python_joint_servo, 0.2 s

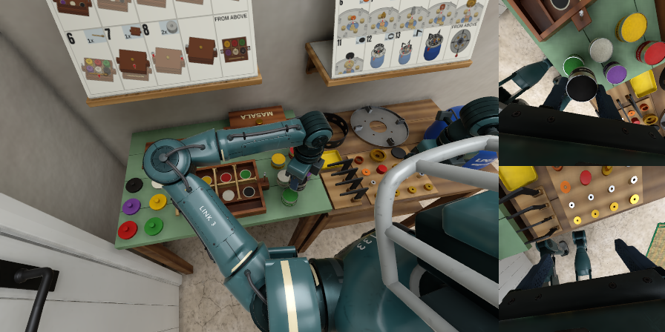R joints 108 57 -81 128 -67 102 -105, 320 -201 154, 0 0 -100, 0 -100 0, 110. L joints 113 40 -95 122 111 -89 -47, 345 117 122, 0 0 -100, 78 -63 0, 49. Torso joints 234. Base. Camera 33 263 686, 54 -1 -84, -6 -100 -3
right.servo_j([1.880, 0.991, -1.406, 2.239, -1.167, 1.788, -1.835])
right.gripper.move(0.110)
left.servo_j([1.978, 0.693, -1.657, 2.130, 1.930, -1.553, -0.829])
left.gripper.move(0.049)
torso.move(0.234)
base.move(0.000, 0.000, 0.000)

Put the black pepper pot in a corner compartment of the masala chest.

left.servo_j([2.007, 0.849, -1.653, 2.134, 1.946, -1.628, -0.964])
left.gripper.move(0.040)
